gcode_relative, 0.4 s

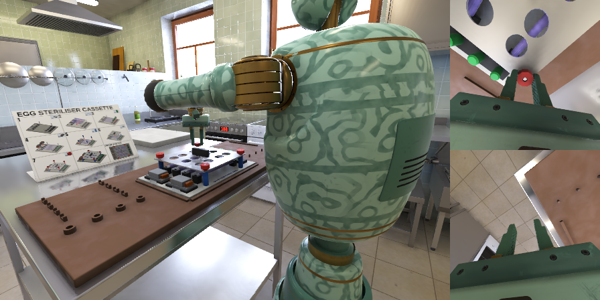R 519 -336 164, 0 0 -100, 0 100 0, 34. L 557 155 104, 0 0 -100, 62 78 0, 27. Base. Camera -316 561 323, 82 -51 -26, -54 -84 -3

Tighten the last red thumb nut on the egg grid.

T2 G91 G1 X0.0 Y0.0 Z0.0 A-0.1 B0.1 C-48.9 S17.2
